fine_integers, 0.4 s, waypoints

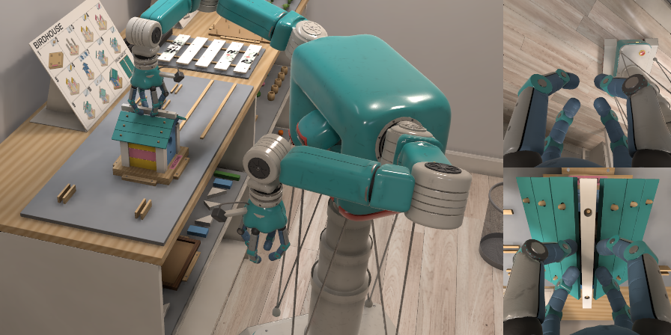R 481 -282 187, -1 1 -100, 98 21 -1, 32, tips 0 -23 123, 22 0 123, 0 22 123, -22 0 123. L 388 359 216, 0 0 -100, 70 -72 0, 26, tips 0 19 123, 20 0 123, 0 -20 123, -20 0 124. Base. Camera 743 1270 1083, -28 -78 -57, -95 31 4
48073,-28215,18749,-19613,-24386,-25,3172,0,-2282,12306,2230,0,12289,0,2230,12260,-2160,0,12254,38755,35882,21618,-29095,-11821,25,2609,0,1942,12340,2022,0,12263,0,-2008,12272,-1976,0,12356,0,0,0

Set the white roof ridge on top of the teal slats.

48072,-28287,19600,-19613,-24385,-26,3115,0,-2182,12306,2130,0,12289,0,2256,12329,-2219,0,12310,38757,35878,21616,-29095,-11822,24,2618,0,1940,12344,2033,0,12259,0,-2099,12323,-2018,0,12343,1,-2,-3
